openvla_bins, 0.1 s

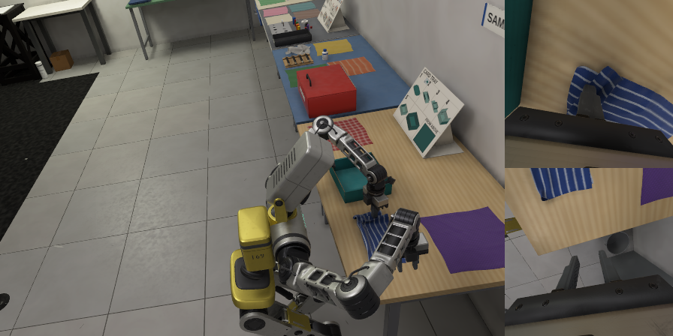R 488 310 1255, 24 77 59, 97 -21 -11, 36. L 499 189 1626, 15 79 59, 31 53 -79, 0. Base. Camera 2006, -15 -79 -59

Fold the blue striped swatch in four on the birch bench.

128 128 128 128 128 128 83 126 123 122 129 131 130 35 128 128 128
